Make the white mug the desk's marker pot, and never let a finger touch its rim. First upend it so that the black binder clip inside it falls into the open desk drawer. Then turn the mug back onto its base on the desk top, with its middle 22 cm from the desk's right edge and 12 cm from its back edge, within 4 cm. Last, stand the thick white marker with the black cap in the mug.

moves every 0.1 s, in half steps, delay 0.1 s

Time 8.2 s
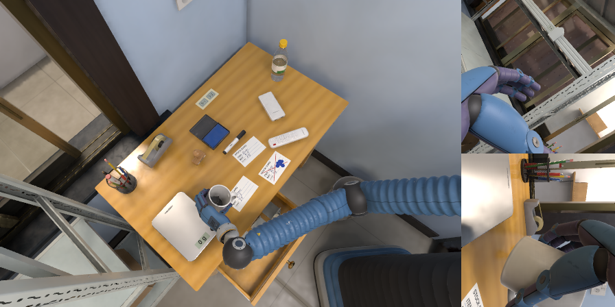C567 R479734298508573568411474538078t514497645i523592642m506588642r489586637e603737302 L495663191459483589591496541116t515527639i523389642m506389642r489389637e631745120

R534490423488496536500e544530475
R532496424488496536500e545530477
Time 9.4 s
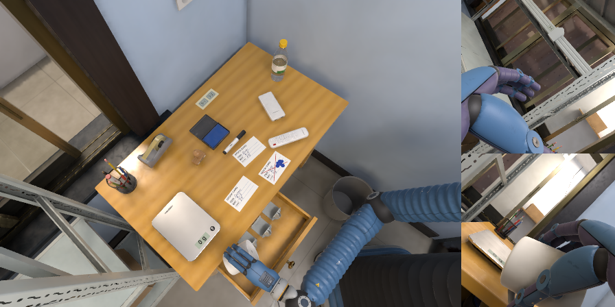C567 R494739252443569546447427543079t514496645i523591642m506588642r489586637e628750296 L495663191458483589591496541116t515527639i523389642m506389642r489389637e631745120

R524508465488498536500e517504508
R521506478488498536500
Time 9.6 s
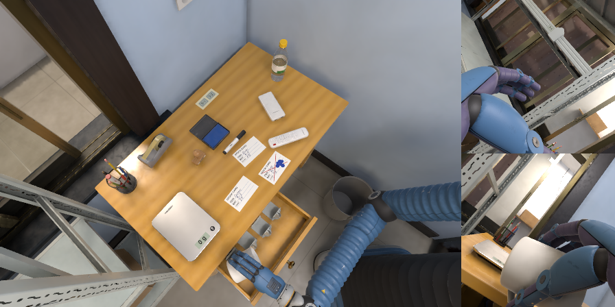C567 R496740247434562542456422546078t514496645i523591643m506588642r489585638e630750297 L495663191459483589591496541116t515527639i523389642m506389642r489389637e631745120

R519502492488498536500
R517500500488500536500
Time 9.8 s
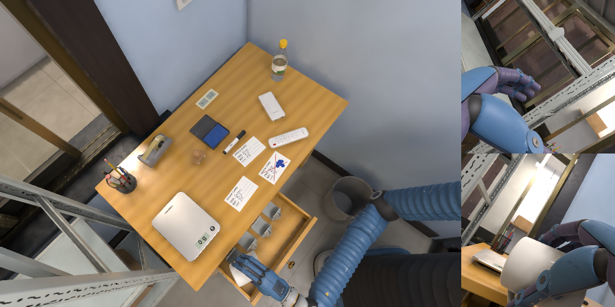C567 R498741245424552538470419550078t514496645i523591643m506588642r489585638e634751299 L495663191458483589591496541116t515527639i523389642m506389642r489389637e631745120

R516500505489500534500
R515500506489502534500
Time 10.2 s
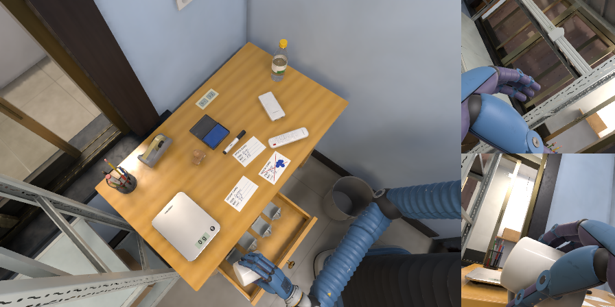C567 R500740245412533535492418557078t514496645i523591643m506588642r489585638e636752300 L495663191458483589591496541116t515527639i523389642m506389642r489389637e631745120

R516498509488502536500
R518500509486502535500
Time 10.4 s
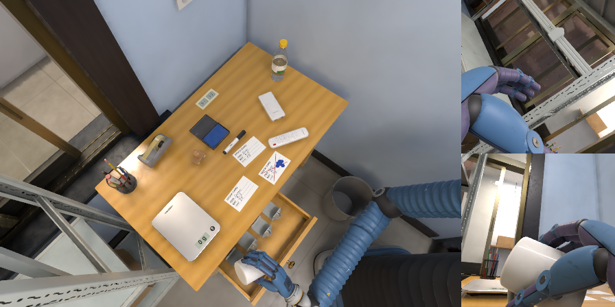C567 R502740246409523534503421561078t514496645i523591643m506588642r489585638e636751301 L495663191458483589591496541116t515527639i523389642m506389642r489389637e631745120

R518496509486502535500
R518496509488504536500
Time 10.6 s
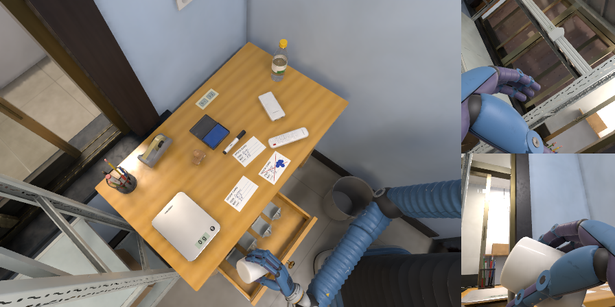C567 R503740247407515534511424564078t514496645i523591643m506588642r489585638e637752301 L495663191458483589591496541116t515527639i523389642m506389642r489389637e631745120

R518496509488504536500t501532503m500486498
R519496512486504535500
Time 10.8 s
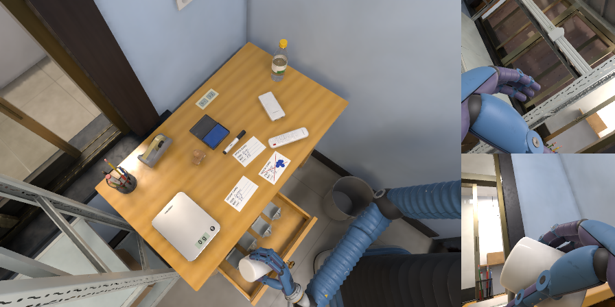C567 R505739248406504535522430567078t514496645i523591643m506588642r489585637e637752300 L495663191458483589591496541116t515527639i523389642m506389642r489389637e631745120

R519496512486504535500
R517494510487504533500
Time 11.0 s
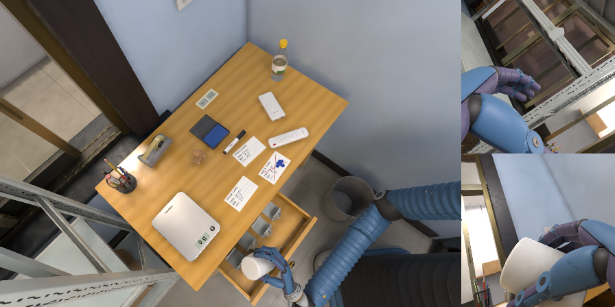C567 R507738249407490536534439571077t513496645i523590643m506587643r489585637e636752298 L495663191458483589591496541116t515527639i523389642m506389642r489389637e631745120

R514494508489504527500
R511496506493504520500
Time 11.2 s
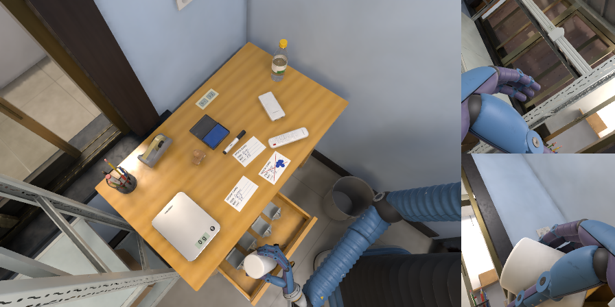C567 R509738250409483537540444573078t513496645i523590643m506587643r489585637e636752297 L495663191458483589591496541116t515527639i523389642m506389642r489389637e631745120

R506496502496502509500
Rt503532503r501493500
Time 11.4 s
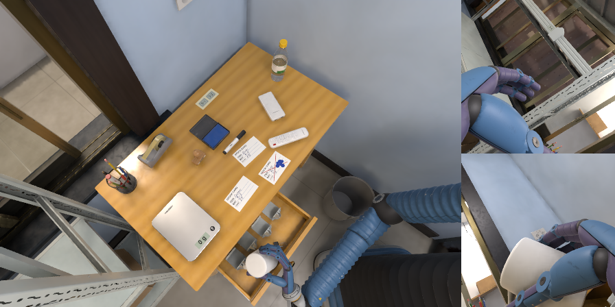C567 R510738250410479539544449574078t513496645i523590643m506587643r489585637e635752295 L495663191458483589591496541116t515527639i523389642m506389642r489389637e631745120

hold
hold
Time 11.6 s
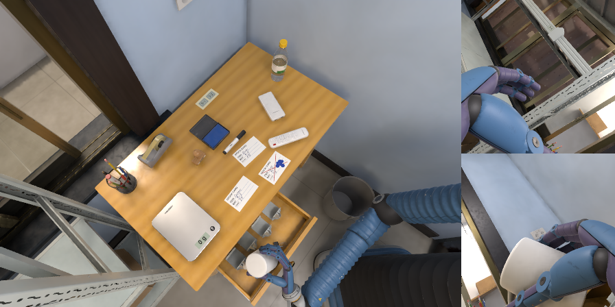C567 R510738250410479539544449574077t513496645i523590643m506587643r490585638e635752295 L495663191458483589591496541116t515527639i523389642m506389642r489389637e631745120

R502484514502502491500
R501472528503504482500
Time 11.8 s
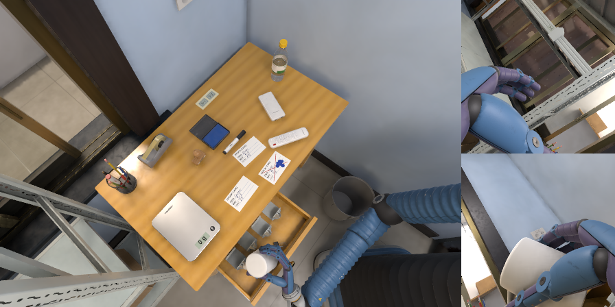C567 R510737251410480539544448574077t514496645i523590643m506587643r490584638e635752295 L495663191458483589591496541116t515527639i523389642m506389642r489389637e631745120

R501464546506504472500e515496546
R501460558508504466500e519494557
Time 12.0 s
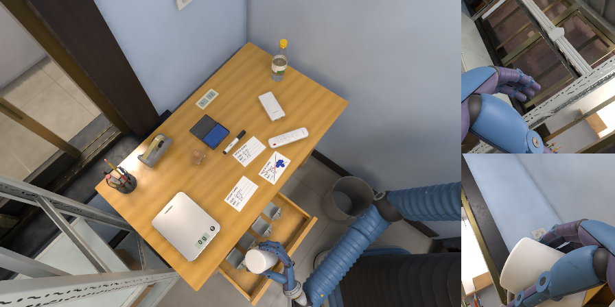C567 R509734256409489541539442571077t514496645i523590643m506587643r490584638e637752301 L495663191459483589591496541116t515527639i523389642m506389642r489389637e631745120

R500460573508504463500e524492561
R498462579508506463500e523490560
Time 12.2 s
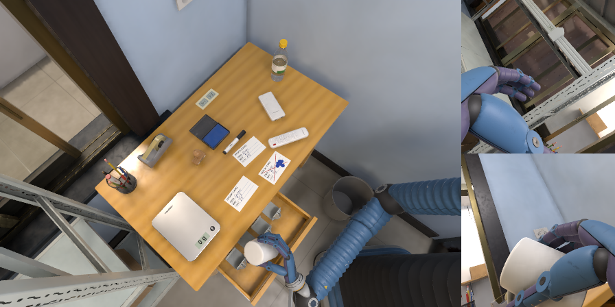C567 R509731262409498541533436570077t514496645i523590643m506587643r490584638e639751304 L495663191459483589591496541116t515527639i523389642m506389642r489389637e631745120

R499468584508506463500e523488560
R498472589508506463500e520486560 L502498501
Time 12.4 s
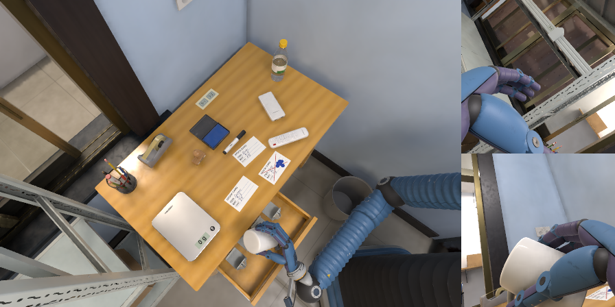C567 R509729271410510544525430567077t514496645i523590643m506587643r490584638e641750311 L495663191459483589591496541116t515527639i523389642m506389642r489389637e631745120

R497474593508506463500e517482560
R496474592508506463500e513480560
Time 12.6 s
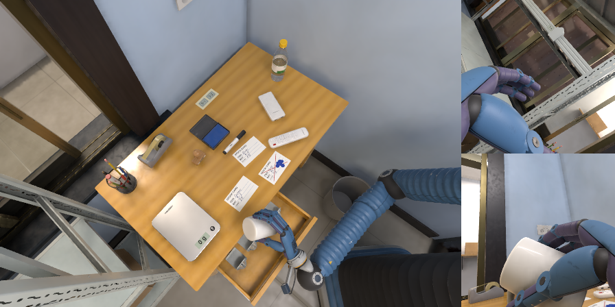C567 R508727283415524546514425564077t514496645i523590643m506587643r490584638e645748321 L495663191459483589591496541116t515527639i523389642m506389642r489389637e631745120

R496472592508506463500e508478559
R496474592508506463500e505478556
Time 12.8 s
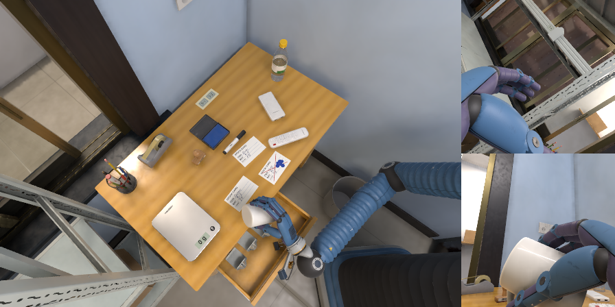C567 R508725291418532548507422562077t514496645i523590643m506587643r490584638e645747324 L495663191459483589591496541116t515527639i523389642m506389642r489389637e631745120

R496474592508506463500t503532503i498474497r500495499e501476556
R496474592508506463500e498472556
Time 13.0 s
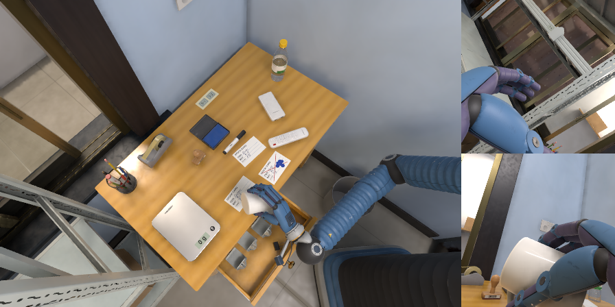C567 R507724301424541551497420560077t514496645i523590643m506587643r490584638e646744331 L495663191459483589591496541116t515527639i523389642m506389642r489389637e631745120

R496476592508506463500e495468556
R494478594508506463500e492466557
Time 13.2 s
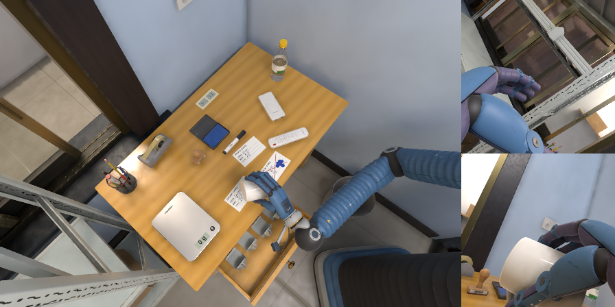C567 R507721314434552554484420558077t515496645i523590643m506586643r490584638e646739340 L495663191458483589591496541116t515527639i523389642m506389642r489389637e631745120

R493484595508504463500e493462560
R494488598508502463500e493458562
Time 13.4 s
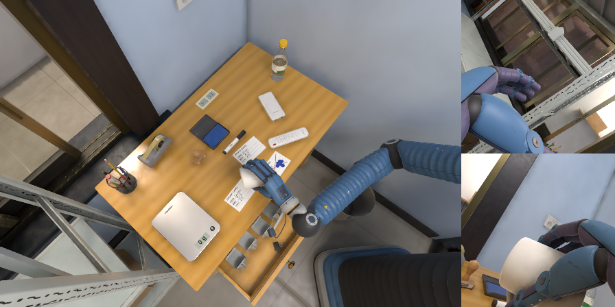C567 R506721325443559557474421556078t515496645i523590643m506586643r490584638e646735347 L495663191458483589591496541116t515527639i523389642m506389642r489389637e631745120

R494490601509502462500e496454565
R493494605509502462500e496450565
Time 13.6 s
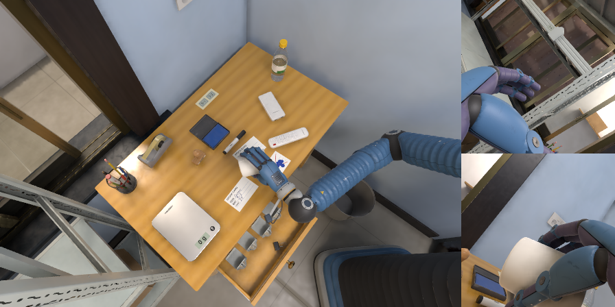C567 R506721334449563558466423554078t515495645i523590643m506586643r490584638e645733351 L495663191458483589591496541116t515527639i523389642m506389642r489389637e631745120

R493498605508500463500e497448563
R493500605506500462500e497446560
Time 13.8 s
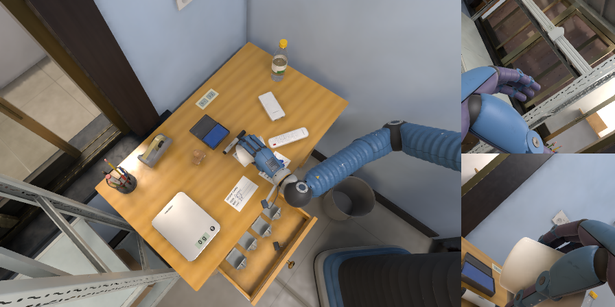C567 R505721346459568561455427552078t515495645i523590643m506586643r490584638e645727358 L495663191458483589591496541116t515527639i523389642m506389642r489389637e631745120

R492500604506500462500e492444557
R492498607508500463500e490442553
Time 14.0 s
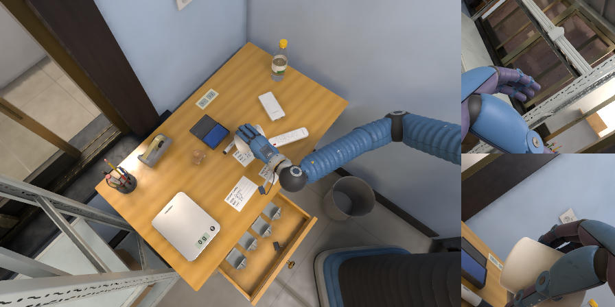C567 R505722358469572562445433550078t515495645i523590643m506586643r490584638e645721365 L495663191458483589591496541116t515527639i523389642m506389642r489389637e631745120

R493502605509500462500t500533502i498475496m500488497r500496500e490444550
R492500607508500463500e486444545
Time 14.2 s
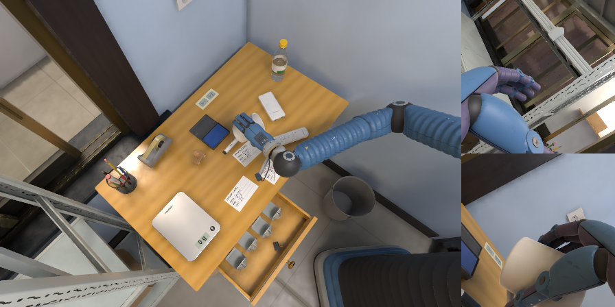C567 R504724373483574565434442548079t515495645i523590643m506587643r490584638e644712373 L495663191458483589591496541116t515527639i523389642m506389642r489389637e631745120

R490500606508500463500e484446541
R492500604508500463500t500533504r501494499e481448536
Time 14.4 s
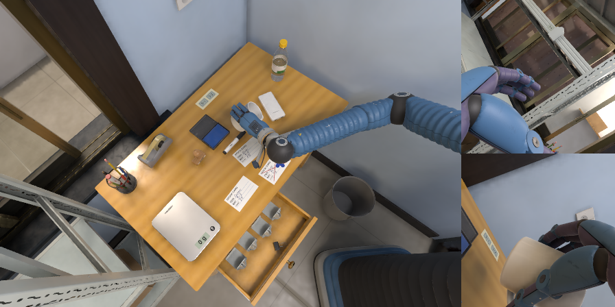C567 R504724382490574567428449547081t515493644i523591643m506587643r489585639e643709376 L495663191458483589591496541116t515527639i523389642m506389642r489389637e631745120

R493502605506500462500e480452530
R492502607506500462500e476456525
